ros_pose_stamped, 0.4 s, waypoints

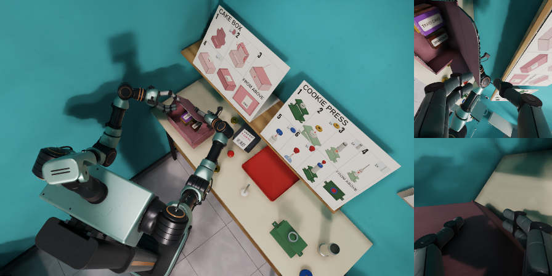R 701 -48 936, 46 74 -49, 35 -66 -66, 70, tips 0 -44 146, 12 43 146, -12 43 147. L 592 45 1112, 38 -84 -39, 44 -21 88, 35, tips 0 27 146, 12 -26 146, -12 -25 147. Base. Camera 13 -380 2238, 39 17 -91, 43 -90 2
right_pose: {position: {x: 0.7009, y: -0.0479, z: 0.9358}, orientation: {x: -0.862, y: -0.062, z: -0.297, w: 0.406}}
right_gripper: {position: 0.0700}
right_thumb: {thumb_x: 0.0000, thumb_y: -0.0439, thumb_z: 0.1458}
right_index: {index_x: 0.0115, index_y: 0.0434, index_z: 0.1465}
right_middle: {middle_x: -0.0115, middle_y: 0.0430, middle_z: 0.1465}
left_pose: {position: {x: 0.5919, y: 0.0453, z: 1.1120}, orientation: {x: 0.777, y: 0.302, z: 0.031, w: 0.551}}
left_gripper: {position: 0.0353}
left_thumb: {thumb_x: 0.0000, thumb_y: 0.0268, thumb_z: 0.1460}
left_index: {index_x: 0.0115, index_y: -0.0257, index_z: 0.1465}
left_middle: {middle_x: -0.0115, middle_y: -0.0254, middle_z: 0.1468}
base: {forward: 0.0000, left: 0.0000, turn_left: 0.000}

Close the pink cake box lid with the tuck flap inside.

right_pose: {position: {x: 0.7010, y: -0.0482, z: 0.9354}, orientation: {x: -0.862, y: -0.063, z: -0.296, w: 0.406}}
right_gripper: {position: 0.0704}
right_thumb: {thumb_x: 0.0000, thumb_y: -0.0441, thumb_z: 0.1460}
right_index: {index_x: 0.0115, index_y: 0.0439, index_z: 0.1462}
right_middle: {middle_x: -0.0115, middle_y: 0.0432, middle_z: 0.1465}
left_pose: {position: {x: 0.6144, y: 0.0259, z: 1.0822}, orientation: {x: 0.780, y: 0.307, z: 0.024, w: 0.545}}
left_gripper: {position: 0.0173}
left_thumb: {thumb_x: 0.0000, thumb_y: 0.0166, thumb_z: 0.1443}
left_index: {index_x: 0.0115, index_y: -0.0188, index_z: 0.1459}
left_middle: {middle_x: -0.0115, middle_y: -0.0174, middle_z: 0.1457}
base: {forward: -0.0001, left: -0.0002, turn_left: 0.000}
